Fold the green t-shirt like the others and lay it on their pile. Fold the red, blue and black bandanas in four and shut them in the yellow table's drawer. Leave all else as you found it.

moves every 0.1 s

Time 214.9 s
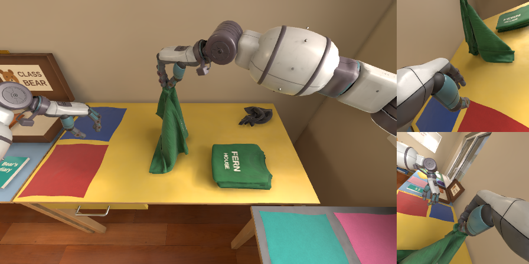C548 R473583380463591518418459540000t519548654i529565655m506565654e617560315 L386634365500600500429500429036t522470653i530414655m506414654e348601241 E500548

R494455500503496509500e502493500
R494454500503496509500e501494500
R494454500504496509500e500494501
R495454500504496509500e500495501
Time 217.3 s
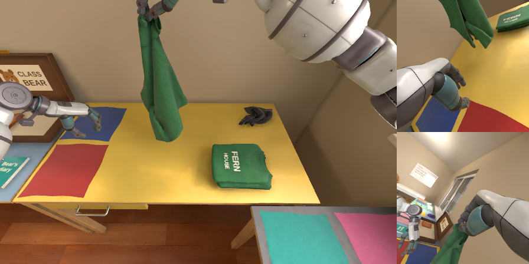C548 R467532380432570521433429521000t519548654i529565655m506565654e615556317 L386634365500600500429500429036t522470653i530414655m506414654e348602241 E500548

hold
hold
hold
hold
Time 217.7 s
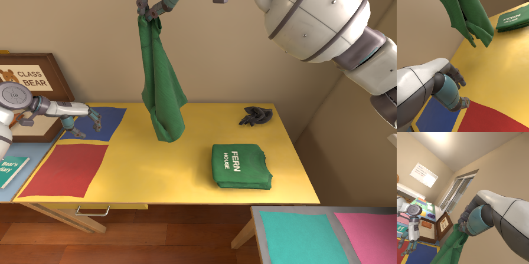C548 R467532380432570521433429521000t519548654i529565655m506565654e615556317 L386634365500600500429500429036t522470653i530414655m506414654e348602241 E500548

hold
hold
hold
hold
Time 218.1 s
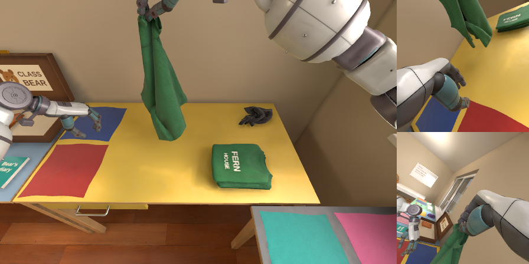C548 R467532380432570521433429521000t519548654i529565655m506565654e615556317 L386634365500600500429500429036t522470653i530414655m506414654e348602241 E500548

hold
hold
hold
hold
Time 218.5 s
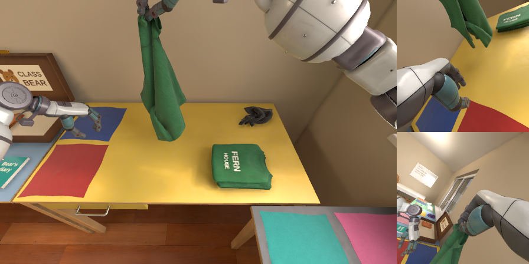C548 R467532380432570521433429521000t519548654i529565655m506565654e615556317 L386634365500600500429500429036t522470653i530414655m506414654e348602241 E500548

hold
hold
hold
hold
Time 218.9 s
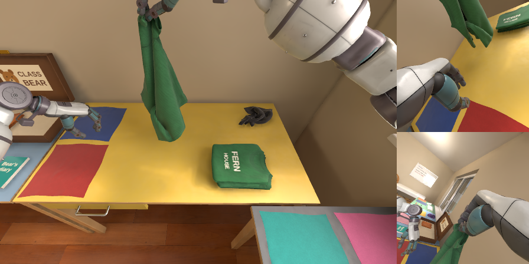C548 R467532380432570521433429521000t519548654i529565655m506565654e615556317 L386634365500600500429500429036t522470653i530414655m506414654e348602241 E500548

hold
hold
hold
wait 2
R486505502500500499500
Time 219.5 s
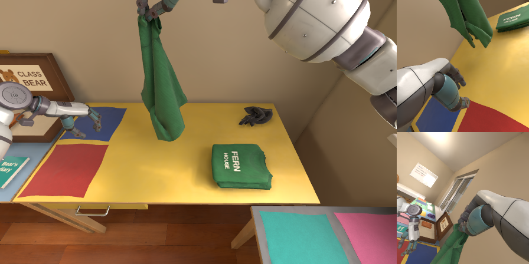C548 R467532381432571521433429521000t519548654i529565655m506565654e615556317 L386634365500600500429500429036t522470653i530414655m506414654e348602241 E500548

R473510504500500498500
R466516505499500498500e476495513
R469519506499500498500
R478524508499501497500
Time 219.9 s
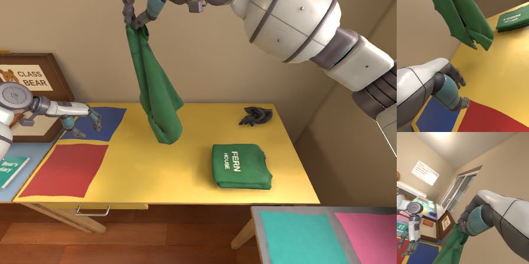C548 R455539383435573520431432522000t519548654i529565655m506565654e607555322 L387634366500600500429500429036t522470653i530414655m506414654e349602241 E500548

R487529508499501496500
R499531508499502496500
R507531507499502496500e506505497
R514530507499503495500
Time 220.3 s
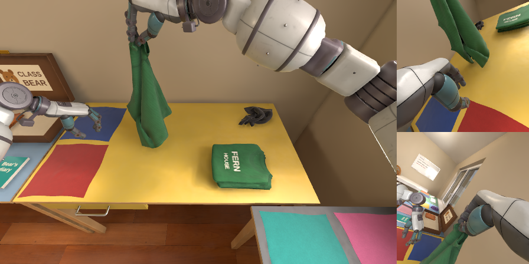C548 R455551386440577521427436525000t519548654i529565655m506565654e604557322 L386634365500600500429500429036t522470653i530414655m506414654e348602241 E500548

R517529506498503495500
R520528506498503495500
R522528507498503495500
R524525506498503495500
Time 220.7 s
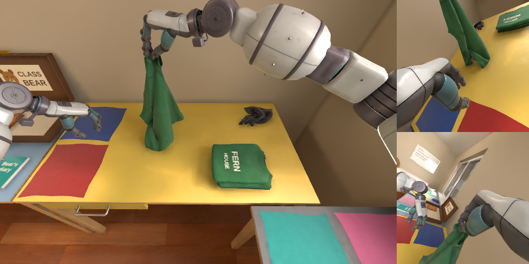C548 R463563388446581521424442530000t519548654i529565655m506565654e609559320 L386634365500600500429500429036t522470653i530414655m506414654e348602241 E500548

R525523506498503495500
R527522506498503495500e517500490
R527521505498503496500e517500490
R528521506498503496500e517500490
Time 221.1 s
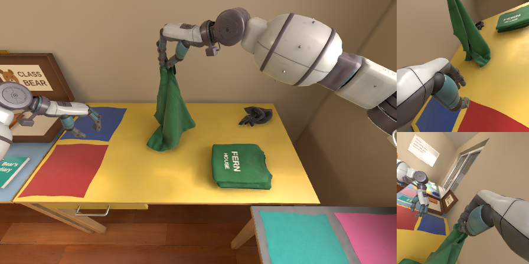C548 R474572391452585521422447535000t519548654i529565655m506565654e616560316 L386634366500600500429500429036t522470653i530414655m506414654e348602241 E500548

R527522506498502495500
R527521506498502495500
R526521506498503495500
R527523506498503495500
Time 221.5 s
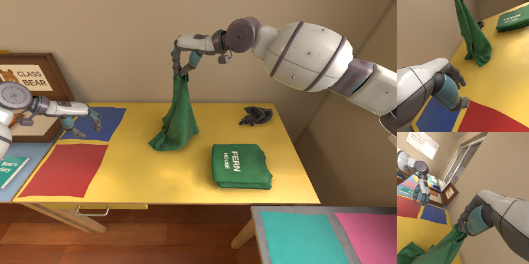C548 R485581393458588520421453539000t519548654i529565655m506565654e622562312 L386634365500600500429500429036t522470653i530414655m506414654e348602241 E500548

R526522507498503495500
R527522507497503495500e511499492
R526521507497503495500e510498493
R527521508497503494500e509499493
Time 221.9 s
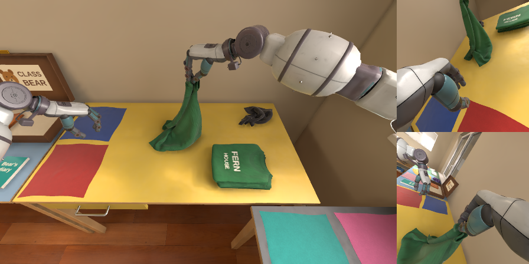C548 R496590396465592519419460544000t519548654i529565655m506565654e626562309 L386634365500600500429500429036t522470653i530414655m506414654e348601241 E500548

R526521508498503495500e508501493
R520516506498502496500
R513512503498501497500
R507506501
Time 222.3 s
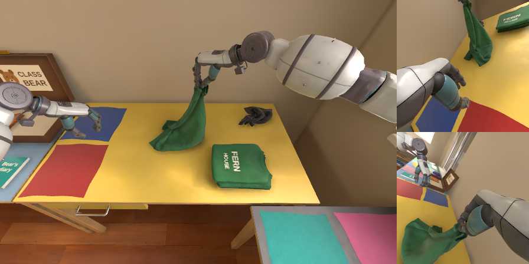C548 R504596398470594517418466546000t519548654i529565655m506565654e629563307 L386634366500600500429500429036t522470653i530414655m506414654e348602241 E500548

R503502501
hold
hold
hold
hold
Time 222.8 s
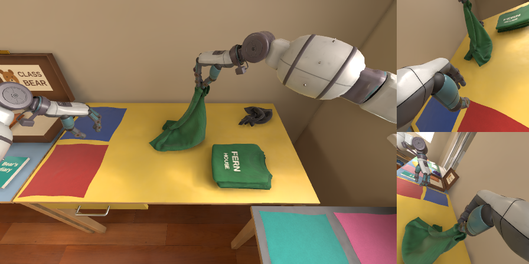C548 R504597398470594517418466547000t519548654i529565655m506565654e629563306 L386634366500600500429500429036t522470653i530414655m506414654e348602241 E500548

hold
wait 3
L501500502i500501500m500499500
L507500511500503500500t500499500i500502500
L514501521500506500500t500493499i500505499m500502500
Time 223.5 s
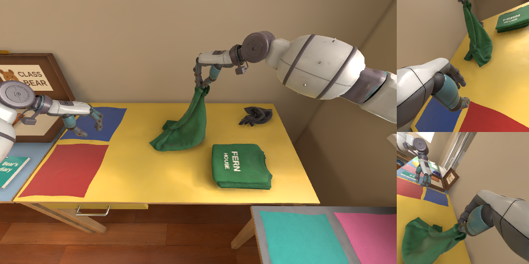C548 R504596398470594517418466546000t519548654i529565655m506565654e629563307 L388634368500600500427500431035t522469653i530415655m506413654e349602244 E500548

L518501527500507500500t499500500i500501500m500499500
L519502528500508500500t500495499i500503499m500502500
L519502527500508500500t500502500i500498500
L519502526500508500500
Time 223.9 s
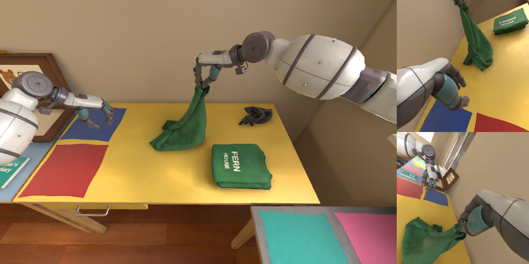C548 R504597398470594517418466547000t519548654i529565655m506565654e629563306 L396635379500600499420500440030t521467653i530417654m506415654e356605257 E500548

L519503525500508501500t500503501
L520503525501508500500
L521504524501509500500
L522505524500509500500
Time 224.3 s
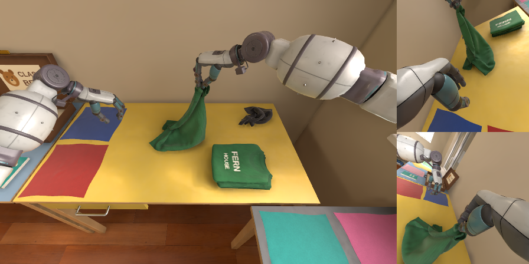C548 R504597398470594517418466547000t519548654i529565655m506565654e629563306 L404636389500600500413500450033t521469653i530415654m506416654e364606270 E500548

L523506524500509500500
L523506523500508500500
L523506522500509500500
L523506521500509501500
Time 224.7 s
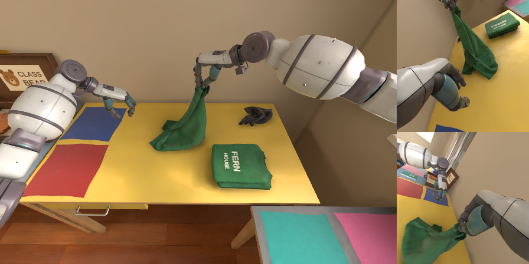C548 R504597398470594517418466547000t519548654i529565655m506565654e629563307 L413639399500600499408500462033t521469653i530415654m506416654e374606283 E500548

L524507520501509500500
L525508519501509500500
L525509518500510500500
L526508518500510501500
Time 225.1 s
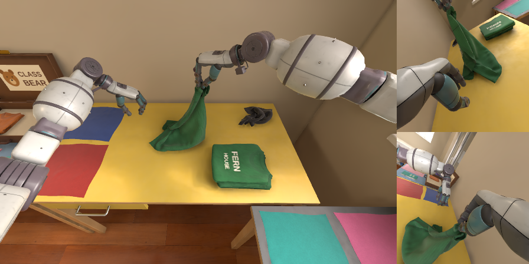C548 R504597398470594517418466547000t519548654i529565655m506565654e629563307 L423642406500600499403500474033t521469653i530415654m506416654e384604294 E500548

L527509517501510500500
L528510516501510500500
L528511514500510500500
L528510513500510501500
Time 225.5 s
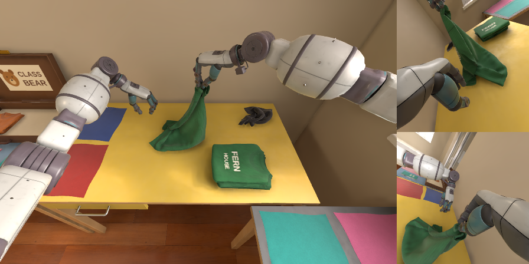C548 R504597398470594517418466547000t519548654i529565655m506565654e629563307 L434646412500600499401500488033t521469653i530415654m506416654e395602303 E500548

L528511510500510501500
L528512509500510500500
L529513509500509500500
L529515508501508500500
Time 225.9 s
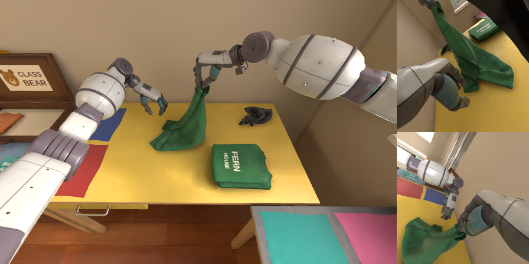C548 R504597398470594517418466547000t519548654i529565655m506565654e629563307 L446651416500600499400500502033t521469653i530415654m506416654e407598311 E500548

L528516507501509500500
L525519505500509500500
L522522505500509500500
L518526503500507500500
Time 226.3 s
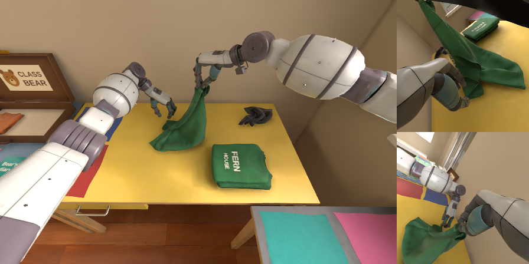C548 R504597398470594517418466547000t519548654i529565655m506565654e629563307 L456660418500600499401500514033t521469653i530415654m506416654e418595317 E500548

L513529501500505500500
L508529500
L504524500
L502517500
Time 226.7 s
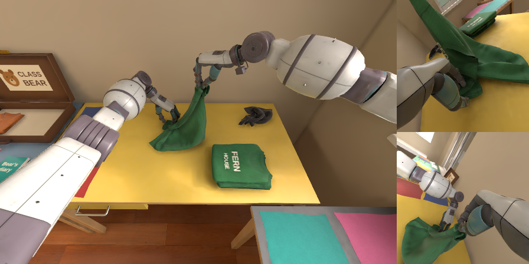C548 R504597398470594517418466547000t519548654i529565655m506565654e629563306 L459670418500600499401501517033t521469653i530415654m506416654e427594320 E500548

hold
L500504500501500501500m500499501
Li500499501
hold
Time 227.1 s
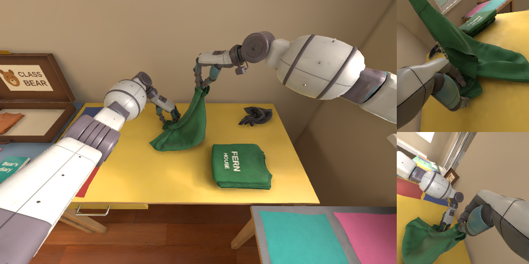C548 R504597398470594517418466546000t519548654i529565655m506565654e629563307 L459670419500600500402500517033t521469653i530416654m506416654e428594321 E500548

hold
Li500498501
hold
Lt500497500i500501501m500501501
Lt500494500i500505500m500505500
Lt500494500i500506500
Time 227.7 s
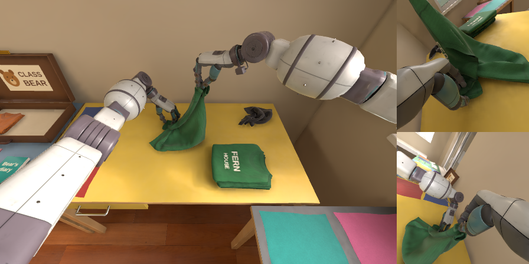C548 R504596398470594517418466546000t519548654i529565655m506565654e629563307 L459670419501600500402501517026t521465654i530419655m506419655e428594321 E500548

Lt500495500i500507500m500506500
Lt500495500i500507500m500505500
Lt500495500i500507500m500505500
Lt500495500i500508499m500505500
